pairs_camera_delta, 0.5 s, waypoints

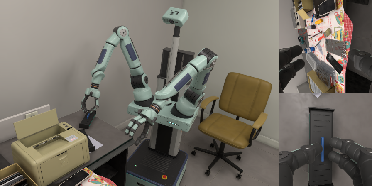R -385 129 1729, -28 95 13, -96 -29 2, 12, tips 0 -18 175, 15 17 177, -15 17 177. L -29 232 1207, -58 74 -33, 32 58 75, 90, tips 0 57 177, 15 -55 178, -15 -55 178. Camera 947, 8 -91 -41

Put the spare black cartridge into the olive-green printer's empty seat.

R: position x=-3 y=+32 z=+17 rotation rx=+0.0 ry=+0.0 rz=+0.0 grip=-1 thumb thumb_x=+0 thumb_y=-1 thumb_z=+1 index index_x=+0 index_y=-1 index_z=+0 middle middle_x=+0 middle_y=+0 middle_z=+0 | L: position x=+0 y=+0 z=+0 grip=-1 thumb thumb_x=+0 thumb_y=+0 thumb_z=+0 index index_x=+0 index_y=+0 index_z=+0 middle middle_x=+0 middle_y=+0 middle_z=+0
